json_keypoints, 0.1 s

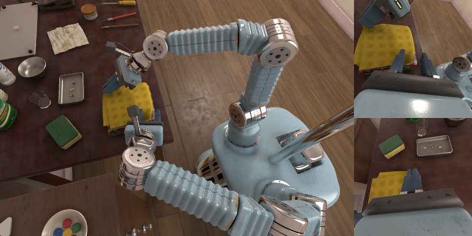R 560 -359 830, 80 -2 -61, -3 -100 0, 2. L 459 -224 829, -29 -79 -54, -94 35 0, 42. Camera 483 69 1384, -16 -41 -90, -94 33 2
{"right": {"points": [464.3, -357.1, 902.6, 560.0, -348.0, 829.9, 559.5, -370.4, 829.8]}, "left": {"points": [494.8, -128.9, 893.9, 430.2, -212.7, 829.3, 488.7, -234.6, 829.5]}}

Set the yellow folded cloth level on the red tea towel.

{"right": {"points": [465.1, -360.2, 913.3, 561.7, -331.9, 841.0, 559.9, -394.3, 841.0]}, "left": {"points": [492.7, -122.6, 904.3, 425.1, -205.3, 839.7, 489.4, -229.5, 839.8]}}
